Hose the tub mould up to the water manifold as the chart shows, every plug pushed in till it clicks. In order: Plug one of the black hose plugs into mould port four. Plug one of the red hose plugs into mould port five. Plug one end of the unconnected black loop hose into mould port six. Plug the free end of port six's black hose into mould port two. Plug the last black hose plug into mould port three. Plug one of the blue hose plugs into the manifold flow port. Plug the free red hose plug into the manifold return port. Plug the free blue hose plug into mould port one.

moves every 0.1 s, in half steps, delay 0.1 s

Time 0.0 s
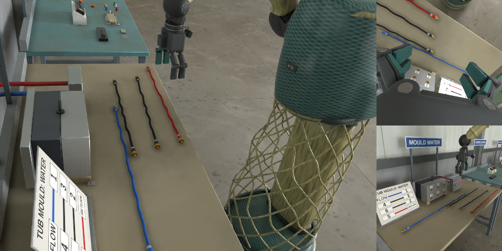C533 R502638543501600500548500412112e564501609

hold
B500500494
B500500479
B500500462
R498498505 B500500450
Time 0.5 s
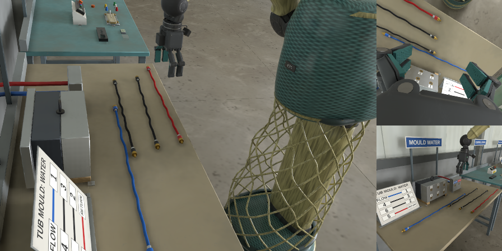C533 R499638553501600501542500409112e565501615

R499498507 B500500447
B500500454
B500500468
R502500495 B500500486
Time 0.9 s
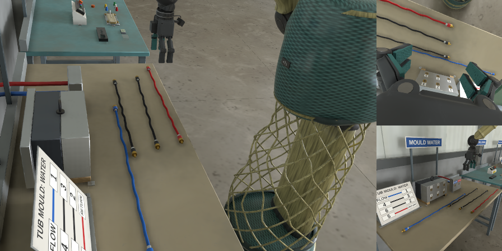C533 R492638577501600500530499404112e566500629

R501502493
hold
hold
hold
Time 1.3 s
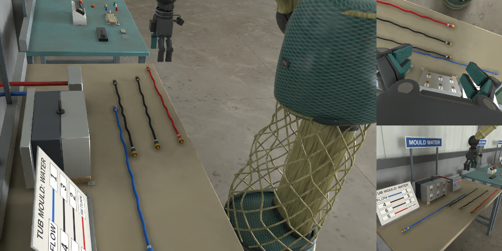C533 R492638577501600500529500404112e566501629

hold
hold
hold
hold
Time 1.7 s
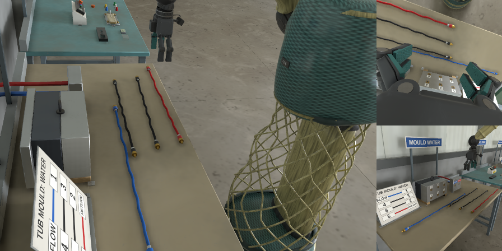C533 R492638577501600500529500404112e566501629

R501502497500498500500
R500508496500494500500
R498516492501488497500
R498522488501484497500e472518504
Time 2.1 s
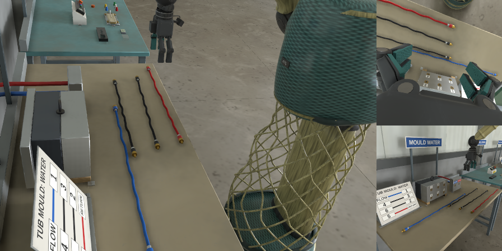C533 R492640576502600500534500406112e564502629

R496526484501480497500e468520504
R496530481501478497500e464524505
R497536479501474497500e457530506
R495542475501470497500e453536506
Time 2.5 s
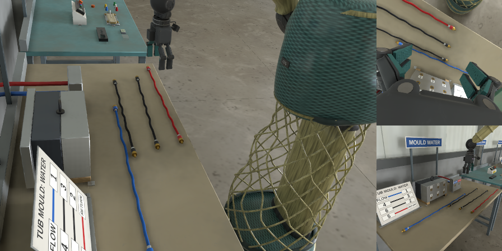C533 R491647572504600502549499413112e556507630

R494544473500468496500e447540507
R494548473500464496500e445544508
R493550472498462497500e443550509
R492554470496462498500e442554512
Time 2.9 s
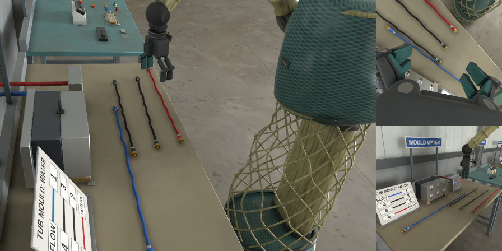C533 R490657566507600503571497430112e544517631

R489556469496462498500e441560513
R489558469496460498500e441564513
R488558470495460498500e442566515
R489558472493460499500e445568517
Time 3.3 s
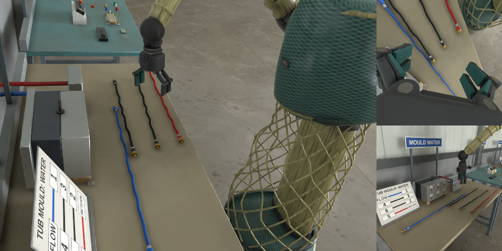C533 R487670559508600502589494455112e531532634

R487558473493462499500e448572518
R485558474493462499500e450574517
R482558476492464502500e452576520
R481556479492466502500e456576520
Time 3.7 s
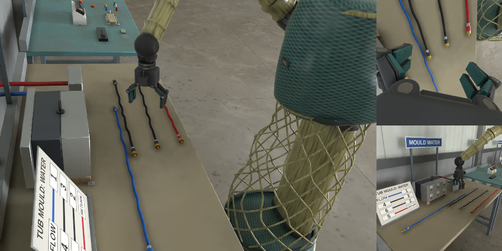C533 R484683553508600499598492483112e519548638

R481554483492468502500e461574520
R480552486493470504500e465572520
R480552489493472504500e470572520
R479550491493474504500e474568519
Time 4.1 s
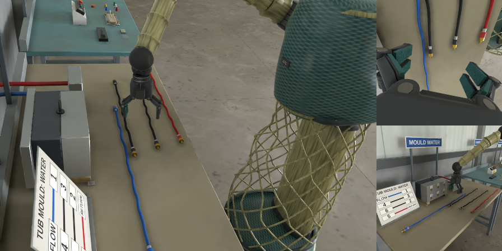C533 R479695550507600496600493507112e512565642

R481548495494476506500e477562520
R481542495494478506500e480558518
R484538495496482505500e484554516
R484536500496486505500e487548517
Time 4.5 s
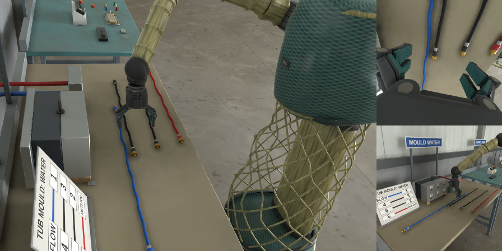C533 R475704549505600494597497524112e507578645

R485530502498486504500e490540515
R489526501498488504500e492536509
R493520499498492504500e494526510
R494514501498494501500
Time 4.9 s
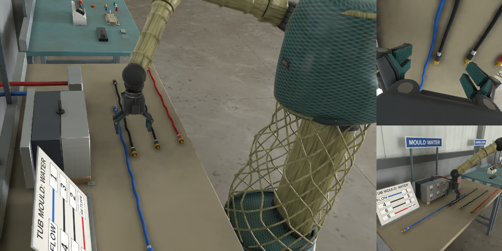C533 R472710549503600492595500533112e505586648

R497508502
R498504501
hold
hold
hold
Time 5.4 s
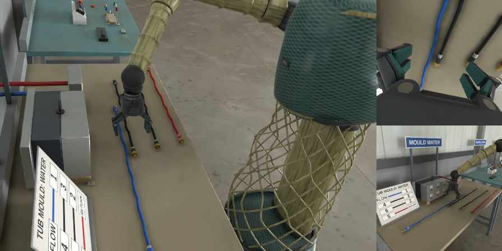C533 R472712550504600492594499534112e505587648

R500500500501500502460
R500510500499500503460
R502520499499500503460
R501526502500500500460
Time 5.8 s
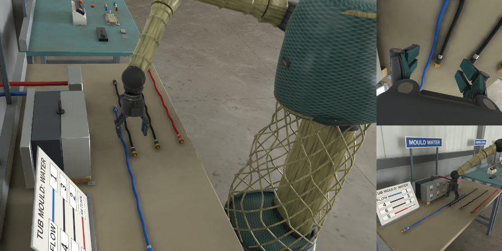C533 R472714550502600492594501534070e505588648

R500522500500500500462
R500512500
hold
hold
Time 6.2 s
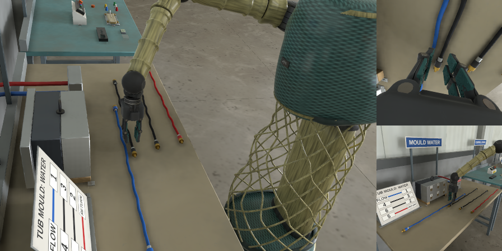C533 R472717550502600492594501534032e505590647

hold
hold
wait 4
R503516505500502500490e498514504
R506530510500504500500e497520506
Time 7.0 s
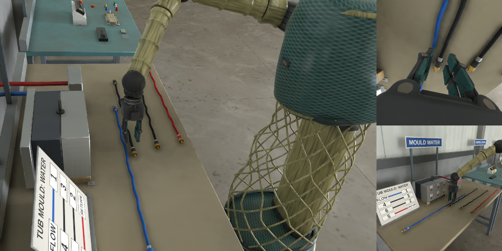C533 R472718550502600492594501533029e504591647

R509542511500506500500
R505546509500506500500
R503538505500504500500
R501524502
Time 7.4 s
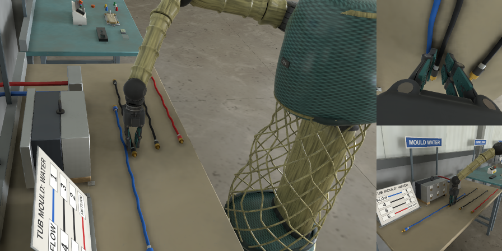C533 R473727552502600492596500530022e504595646

R500512500
hold
hold
R500504500500500500478
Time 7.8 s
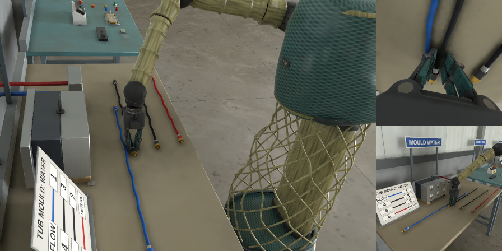C533 R473728552502600492596501529022e504596646

hold
hold
R500502500
hold
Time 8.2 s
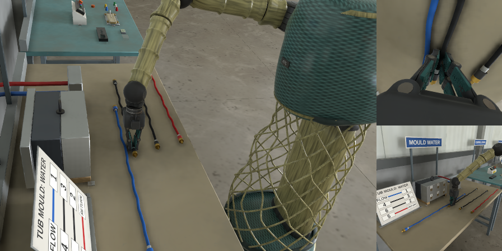C533 R473728552502600492596500529012e504596646

hold
R500484500
R501468497500504500500e501480506
R501458493500516500500e503472505
R501460490500526500500e505466497
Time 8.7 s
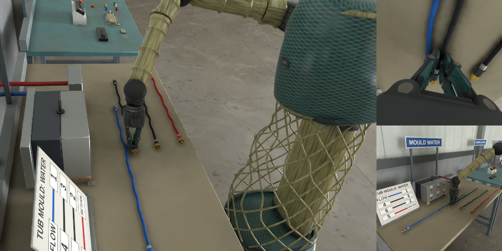C533 R473724552502600491596501527012e504592647

R501464486500532500500e506468490
R501472481500536500500
R501478477500536500500
R499480473500536500500
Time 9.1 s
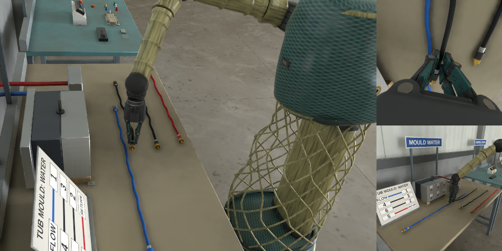C533 R473717548499600491600501502012e506586643

R500484472500536500500
R499486470498536501500e507486471
R501488469498538501500
R501492469499536498500
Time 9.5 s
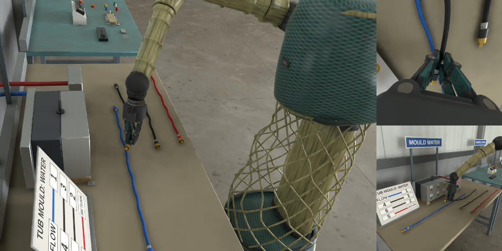C533 R473714542497600492596501474012e508582636

R500494468500536500500
R500496468500536500500
R501496469498536501500e510494465
R500494468498536501500e510496465
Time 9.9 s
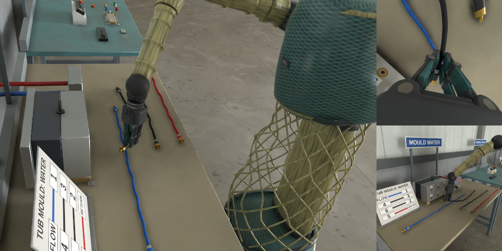C533 R473713535495600493586501448012e510580627

R498494469500536500500e512496461
R498494469500536500500e512496461
R496498468498536501500
R492498470498536501500
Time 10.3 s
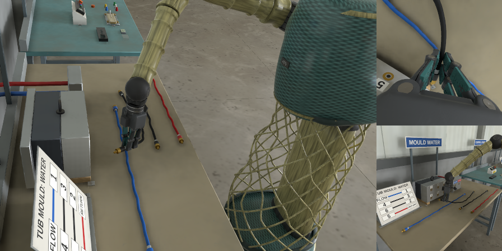C533 R472712528493600494568501427012e512580619

R492500470500536500500
R489498472500536500500
R484500472498536501500
R479502475498534501500
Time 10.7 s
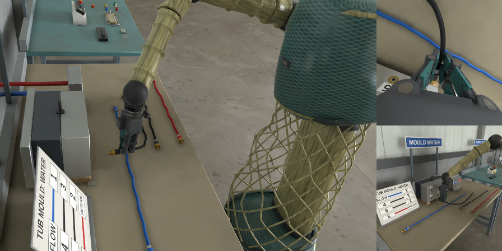C533 R470712522492600496545500411012e515581610

R475506480500526500500e505524476
R471508482500516500500e500532484
R474510487
R480506493
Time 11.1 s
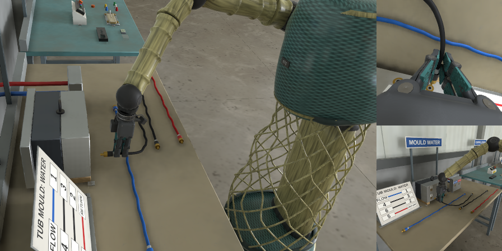C533 R464714518491600498529500404012e516587606

R489502497
hold
hold
hold
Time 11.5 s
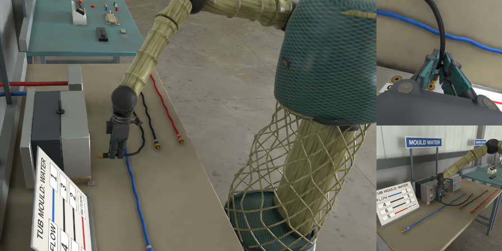C533 R462714517491600497530500404012e516588605

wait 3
R494500497500502500500
R488502495
R485502495
R485502495
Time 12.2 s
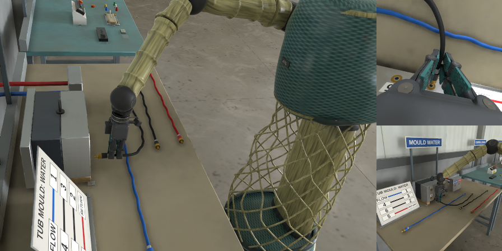C533 R460715516491600497529500404012e516590604

R488504495
R490504494
R490504494
R490504494
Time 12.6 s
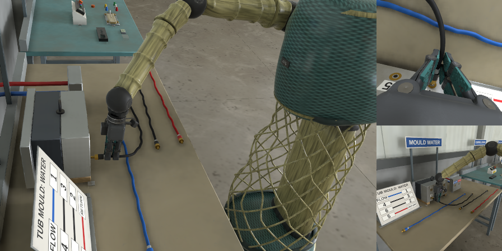C533 R457716515491600497529500404012e516593603

R491500496
R490498499
R489498497
hold
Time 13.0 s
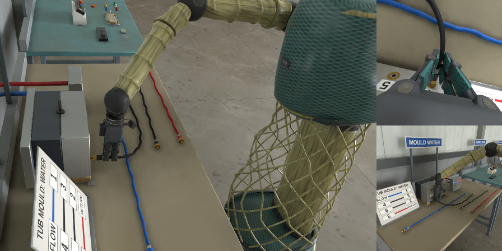C533 R457716515492600498529500404012e516595602

hold
R490496499
hold
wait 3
R499496503
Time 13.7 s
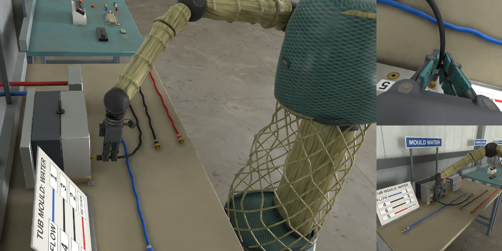C533 R457716515492600498529500404012e516595602

R507496505
R518496511
R524496514e495480516
R521494513
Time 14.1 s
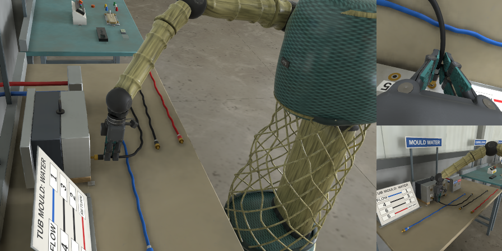C533 R459716516491600497529500404012e516590605

R517496513
R509496508
hold
hold
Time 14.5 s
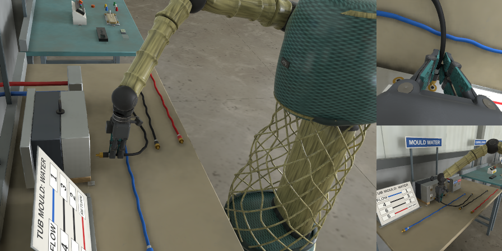C533 R462715518491600497529500404012e515588606

hold
hold
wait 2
R493500492
R486502487
